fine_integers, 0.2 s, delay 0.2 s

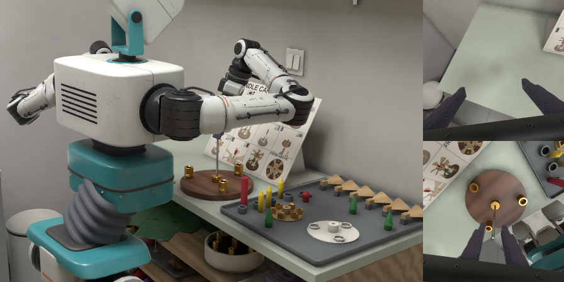R 411 38 174, -18 24 -95, -80 -61 0, 36. L 371 474 159, 47 17 -87, 34 -94 0, 128. Base. Camera -683 -1168 618, 64 72 -28, 75 -66 2
41110,3840,17446,-26695,13216,4059,3571,37100,47434,15853,-29074,-5124,-7804,12800,0,0,0

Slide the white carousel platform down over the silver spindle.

41150,-289,23367,-26989,12827,4123,3570,37097,47438,15863,-29075,-5124,-7807,12800,-12,-1,0
